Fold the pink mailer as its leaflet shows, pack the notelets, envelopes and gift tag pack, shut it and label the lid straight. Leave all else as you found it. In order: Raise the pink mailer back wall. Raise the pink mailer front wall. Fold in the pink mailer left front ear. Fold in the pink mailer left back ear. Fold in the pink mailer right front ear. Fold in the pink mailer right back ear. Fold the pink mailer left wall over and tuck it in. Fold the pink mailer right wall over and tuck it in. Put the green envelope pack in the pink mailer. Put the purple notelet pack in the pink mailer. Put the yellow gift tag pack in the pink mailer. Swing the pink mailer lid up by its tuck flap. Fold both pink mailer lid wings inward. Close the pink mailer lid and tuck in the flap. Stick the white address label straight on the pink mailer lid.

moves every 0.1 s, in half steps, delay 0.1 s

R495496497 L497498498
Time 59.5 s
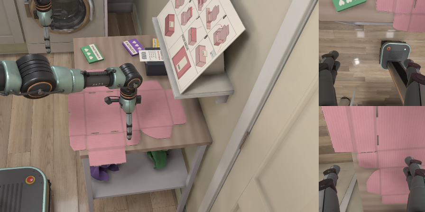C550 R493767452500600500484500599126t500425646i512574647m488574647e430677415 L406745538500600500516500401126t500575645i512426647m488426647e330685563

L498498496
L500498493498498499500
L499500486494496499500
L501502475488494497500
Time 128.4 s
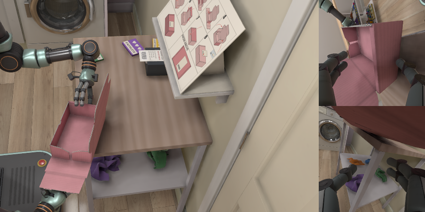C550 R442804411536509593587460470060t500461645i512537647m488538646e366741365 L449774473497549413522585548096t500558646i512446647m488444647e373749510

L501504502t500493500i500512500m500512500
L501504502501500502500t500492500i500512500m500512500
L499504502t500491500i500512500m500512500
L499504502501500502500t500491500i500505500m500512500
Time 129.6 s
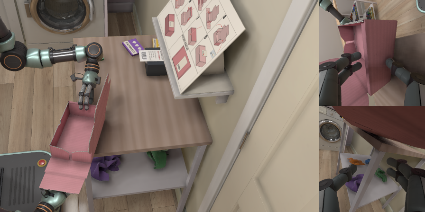C550 R442804411536509593587460470060t500461645i512537647m488538646e366741365 L451778474494551414515586549046t500536645i512473646m488473646e376749511

L501504502503500503500t500497501i500496501m500496501
L499504502501500502500t500497500
L499504502501500502500i500497500m500497500
L499504502501500504500
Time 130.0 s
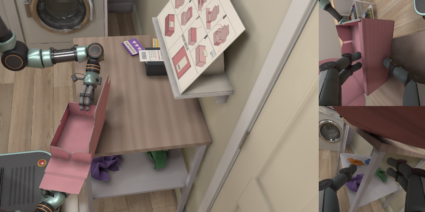C550 R442804411536509593587460470060t500461645i512537647m488538646e366741365 L451779474492552415513585551043t500532645i512471647m488471647e377748511

L499506502
L499506502501500502500
L499504502501500502500
L499504502
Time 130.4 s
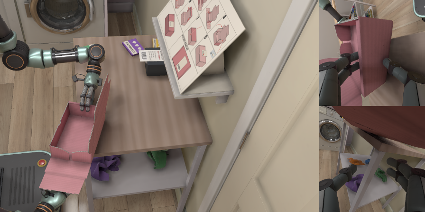C550 R442804411536509593587460470060t500461645i512537647m488538646e366741365 L452781474491553416511585552044t500531645i512470646m488470647e378748511

L499506502499500504500
R498506501 L501506504501500504500
R498516501 L501504504
R499524502 L499504502501500502500
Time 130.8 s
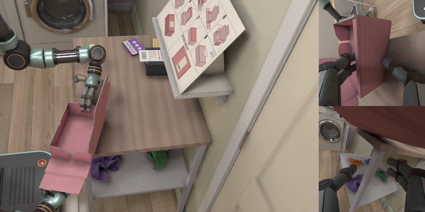C550 R442804411536509593587460470060t500461645i512537647m488538646e367741365 L452782475489553416509585552044t500531645i512470646m488470647e379748512

R500526500 L498506501
R498524499 L498504501499500502500
R498524501 Lt500501500
R499518502
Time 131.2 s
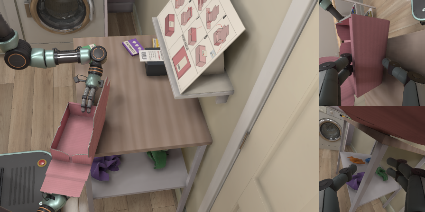C550 R442810411536509593587460470060t500461645i512537647m488538646e371744369 L452783475489553416507585553043t500529645i512470646m488470647e380748512

Lt500503501
hold
Lt500504501
Lt500504501
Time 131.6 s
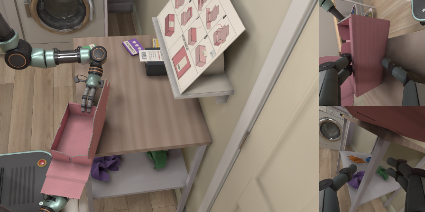C550 R442812411536509593587460470060t500461645i512537647m488538646e373745370 L452783475489553416507585552042t500529645i512470646m488470647e380748512

Lt500505501
R498498501
R496496501
Lt500506501
hold
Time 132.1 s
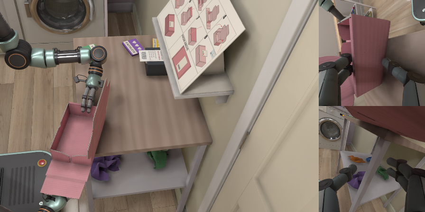C550 R442812411536509593587460471060t500461645i512537647m488538646e373744370 L452783475489553416507585552043t500530645i512470646m488470646e380748512

hold
L498504508508496500500t500499500i500505500m500505500
L499508518517492499500t500494499i500505499m500505499
L498508529521488498500t500484495i500512497m500512497
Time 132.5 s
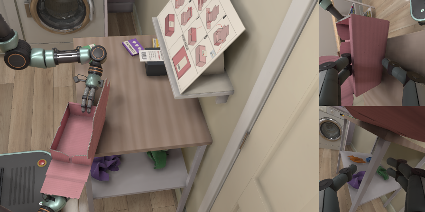C550 R442812411536509593587460470060t500461645i512537647m488538646e373744370 L452783476490556418506583556039t500528645i512471646m488471647e380748512

L497506537523486499500t500482494i500514496m500514496
L495508544527484500500t500479491i500519494m500520494
L496508547530484499500t500486494i500514496
L494506546530484499500t500487496i500513497m500515496
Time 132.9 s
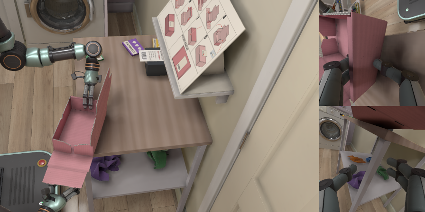C550 R442812411536509593587460471060t500461645i512537647m488538646e373744370 L452785484499570429501571570010t500511639i512484643m488482643e375749512

L491506543527484500500t500488496i500512497m500514496
L489508545527482502500i500515496m500515496
L486510546526482504500t500488495i500517495m500518495
L484510547525482506500t500487494i500518494m500520494
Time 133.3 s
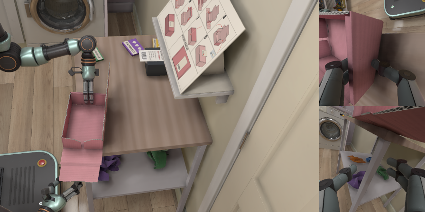C550 R441812411536509593587460470060t500461645i512537647m488538646e373744370 L451786493507582444492557582006t500507639i512484644m488483644e371750510

L480510544524484505500t500487494i500520493m500520493
L481512542522490504500t500486493i500521492m500521492
L482512538517496505500t500485492i500522491m500522491
L486512525t500484492
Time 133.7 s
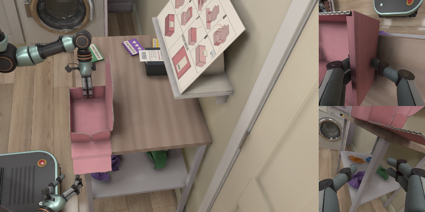C550 R441812411536509593587460470060t500461645i512537647m488538646e373744370 L448786501509590457483544588004t500506640i512485644m488485644e367750509

L492514514505500504500
hold
Lt500484490i500520492m500521492
hold
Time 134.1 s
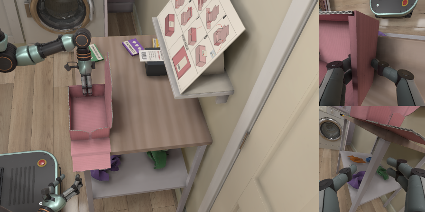C550 R441812411536509593587460470060t500461645i512537647m488538646e373744370 L448786503509591460482541589003t500506640i512485644m488485644e367750510

hold
hold
hold
R501498504
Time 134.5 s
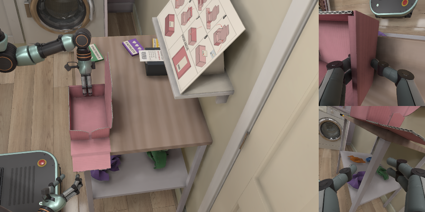C550 R441812411536509593587460470060t500461645i512537647m488538646e373744370 L448786503509591460482541589003t500505640i512485644m488484645e367750510

hold
hold
hold
L500520506498500501500
L503524509494500500500t500488494i500516494m500516494
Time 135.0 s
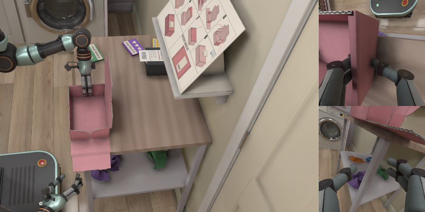C550 R442812412536509593587460470060t500461645i512537647m488538646e373744370 L448786503509591460482541589003t500505640i512485644m488484645e367750510

L504522507t500496498i500506498m500506498
L503518503t500501501i500500501m500499500
L502510501t500504501i500499500m500499500
R502500501 L501498498t500506503i500499500m500499500
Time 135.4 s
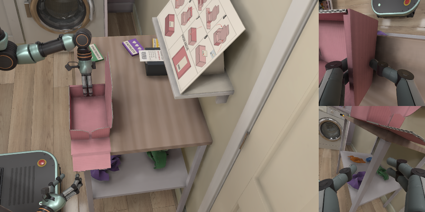C550 R441812412536509593587459471060t500461645i512537647m488538646e373744370 L448787504509590457482544588004t500503638i512482645m488482645e367751513

L497486497500502500500t500507502i500498499m500498500
L493472496498506499500t500515504i500494500m500495500
L492446498490504497500t500516505i500494501m500495501
L496428501482502497500i500497501m500498501
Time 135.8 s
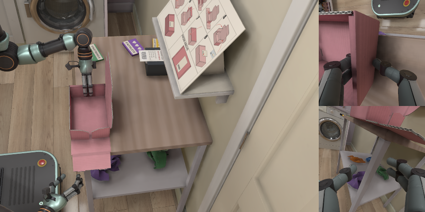C550 R442812412536509593587460471060t500461645i512537647m488538646e373745370 L448785503508590457484544588015t500512641i512480645m488479645e368751512

L497432510482500497500i500499501m500499501
L497448516484500497500
L493472523
L494490527500500500500t500501500
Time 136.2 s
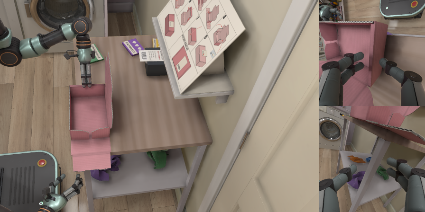C550 R442812412536509593587460471060t500461645i512537647m488538646e373744370 L448772504510584447485554583031t500524645i512476646m488476646e369751520

L494508519506500502500
L497518510508500502500
L498524501510502503500
L498526499510502501500
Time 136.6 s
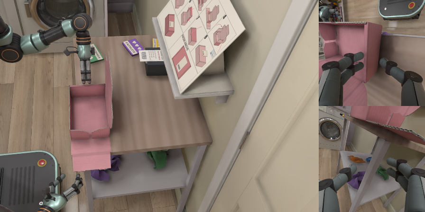C550 R442812412536509593587460471060t500461645i512537647m488538646e373744370 L447772508509585449484552584031t500525645i512476646m488476646e369751524

L498526499508500500500
L497530503
L498530501505498504500
L498530499i500503501m500503501
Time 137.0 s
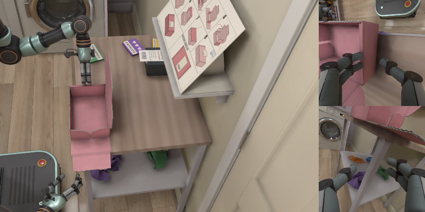C550 R441812412536509593587459471060t500461645i512537647m488538646e373744370 L447774508509587452486549586034t500525645i512473646m488473646e369751522

Li500505501m500505501
Lm500506501
Li500506502
Li500507502m500507501
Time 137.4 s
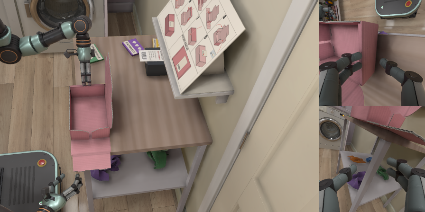C550 R441812412536509593586459471060t500461645i512537647m488538646e373744370 L447775508509587451486550586035t500525645i512473646m488473646e369751523

Li500507502m500508501
Li500508501
R504502499 Li500508501m500508500
Li500508501m500508500
Li500508501m500509500
Li500509501
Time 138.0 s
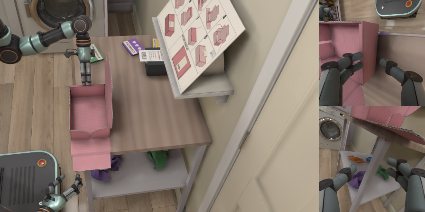C550 R442812411536509593586459471060t500461645i512537647m488538646e374745370 L447774508509587451486550585034t500525645i512474647m488474647e369751523

L498532499
Lm500509499
L501516498505496504500i500509500
L503484497499492504500m500510499
L508458488491496502500i500509499
R500498500 L508444473483506495500i500502499m500502499
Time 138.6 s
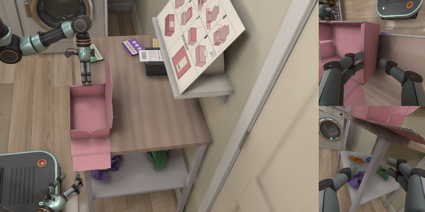C550 R442812411536509593587460470060t500461645i512537647m488538646e373745370 L447773508509586450483551584028t500525645i512479647m488479647e369751523

L504456457478514489500i500496500m500495500
L503476440478520489500i500494500m500493500
R498498499 L507494429480524490500t500505500i500489500m500489500
L508508425481524488500t500506500i500491500m500491500
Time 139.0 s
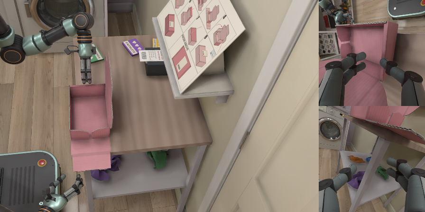C550 R442812411536509593587460471060t500461645i512537647m488538646e373745370 L449765499509578437493563577028t500525645i512479647m488479647e372750521

R499490502 L504514430476522489500t500506500i500492500m500493500
R498474506500502500500 L500516439472520488500t500512500i500487500m500488500
R495462509 L498516451472520488500t500507500i500493500m500493500
R495458511501502498500 L494518463474520488500t500513500i500487500m500487500
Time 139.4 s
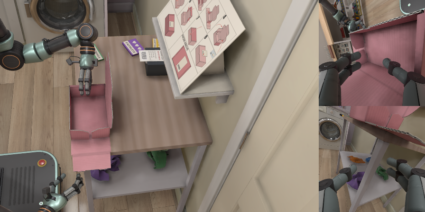C550 R442810412536509593587460470060t500461645i512537647m488538646e371744369 L450767484503566425510575566046t500532645i512469647m488469647e373749512

R496466507501502498500 L493520475478516491500t500505500i500495500m500495500
R497482503500502500500 L493522483481512492500t500511500i500488500m500488500
L491522489487508496500t500505500i500495500m500494500
L491518489t500512500i500488500m500487500
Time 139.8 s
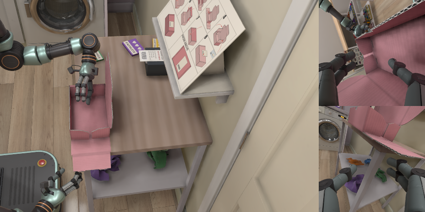C550 R442804413538509592586460469060t500461645i512537647m488538646e365741365 L449771477497552415523583551068t500543645i512458647m488458647e373750512

L490518491t500517500i500483500m500483500
L495520496t500524500i500477500m500476500
L498518501t500522499i500483500m500479499
L499510504t500513500i500486499m500487499
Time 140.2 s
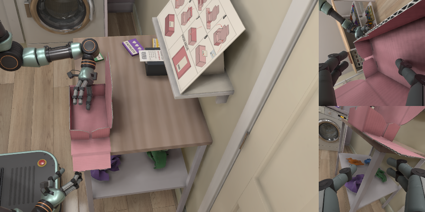C550 R442804413538509592586460469060t500461645i512537647m488538646e365741365 L448775475496550414524584548105t500562646i512440648m488439647e372750512

R499500502 Lt500514497i500493499
Lt500518495
Lt500521493
Lt500523491
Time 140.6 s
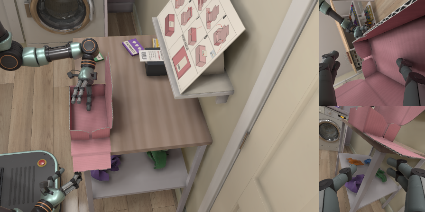C550 R441804413538509592586459469060t500461645i512537647m488538646e365741365 L448775476497551414525584548118t500561650i512426647m488426646e372750512

Lt500523491
R499498502 Lt500523490
Lt500524490
Lt500524490
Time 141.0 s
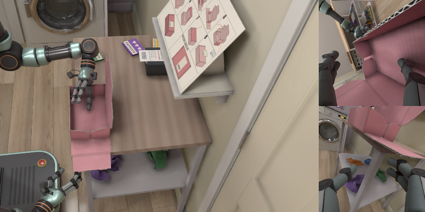C550 R441803413538509592586459469060t500461645i512537647m488538646e365741365 L448774476497551414525584548120t500563649i512426647m488426646e372750512

Lt500525490
hold
R502496501 Lt500525489
R504474493495494490500 Lt500526489
R506450487491486481500
R506434487487478473500 Lt500527488
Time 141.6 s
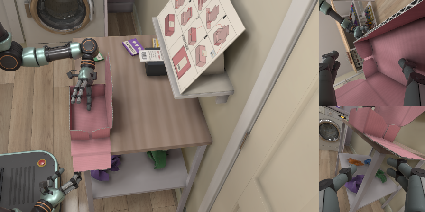C550 R441802412537509593585457470060t500461645i512537647m488538646e364740364 L448774475497550414525584548121t500565648i512426647m488426646e372750512

R506434493486476471500
R507438504486472469500 Lt500527487
R508438515485470466500i500501500 L499516504t500528487
R513442525488472465500
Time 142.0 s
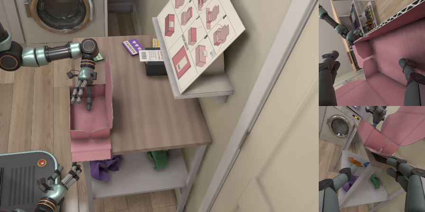C550 R442788411522512597578438490060t500461645i512537647m488538646e366734354 L448774475497550414525584548122t500566648i512426647m488426646e372750512

R517444532488474463500 Lt500528487
R523450540489474461500
R525456547489474461500i500502500 Lt500528487
R530462553489472459500 Lt500528487
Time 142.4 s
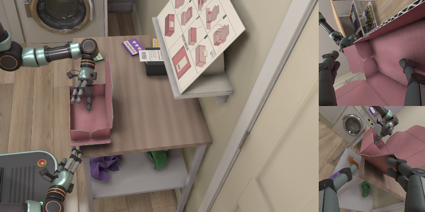C550 R445777417507518598558419511060t500461645i512537646m488538646e371731350 L448774475497550414525584548123t500566647i512426647m488426646e372750512

R531466555489470455500i500503500 Lt500529487
R533472558487468454500
R532478562484468456500
R533484564480470456500 Lt500530485
